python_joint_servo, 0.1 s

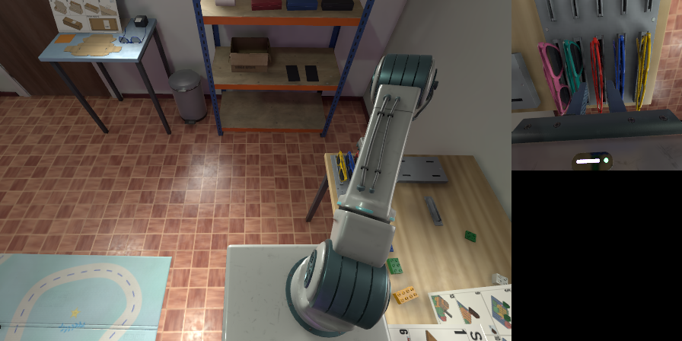R joints 20 63 -15 87 24 34 -47, 550 -286 68, 0 0 -100, 2 100 0, 28. Torso joints 594. Base. Head 0 57. Camera -7 150 869, 54 0 -84, -1 -100 0
arm.servo_j([0.353, 1.095, -0.260, 1.515, 0.421, 0.590, -0.813])
arm.gripper.move(0.028)
torso.move(0.594)
base.move(0.000, 0.000, 0.000)
head.move(-0.005, 0.999)

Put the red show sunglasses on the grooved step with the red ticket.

arm.servo_j([0.351, 1.107, -0.260, 1.510, 0.428, 0.584, -0.799])
head.move(-0.008, 0.999)
